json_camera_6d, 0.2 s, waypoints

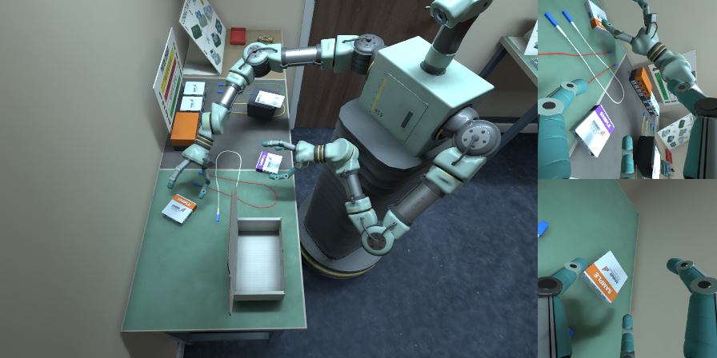R -291 26 963, -43 90 -4, -86 -42 -29, 122, tips 0 -69 147, 59 35 147, -59 35 147. L 14 -78 992, -93 1 36, -32 -50 -80, 122, tips 0 69 146, 59 -34 147, -59 -34 147. Base. Camera 1774, 4 -55 -83
{"right": {"position": [-0.291, 0.026, 0.963], "rotation": [0.276, 0.094, -0.957, -0.858, -0.424, -0.289], "gripper": 0.122, "thumb": [0.000, -0.069, 0.147], "index": [0.059, 0.035, 0.147], "middle": [-0.059, 0.035, 0.147]}, "left": {"position": [0.014, -0.078, 0.992], "rotation": [-0.173, 0.865, -0.471, -0.320, -0.502, -0.804], "gripper": 0.122, "thumb": [0.000, 0.069, 0.146], "index": [0.059, -0.034, 0.147], "middle": [-0.059, -0.034, 0.147]}, "base": [0.000, 0.000, 0.000]}

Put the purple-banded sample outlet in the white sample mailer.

{"right": {"position": [-0.291, 0.026, 0.963], "rotation": [0.276, 0.095, -0.956, -0.858, -0.424, -0.290], "gripper": 0.122, "thumb": [0.000, -0.069, 0.147], "index": [0.060, 0.035, 0.147], "middle": [-0.060, 0.035, 0.147]}, "left": {"position": [0.041, -0.093, 1.052], "rotation": [-0.244, 0.813, -0.528, -0.489, -0.574, -0.657], "gripper": 0.122, "thumb": [0.000, 0.069, 0.146], "index": [0.060, -0.035, 0.147], "middle": [-0.060, -0.035, 0.147]}, "base": [0.000, 0.000, 0.000]}
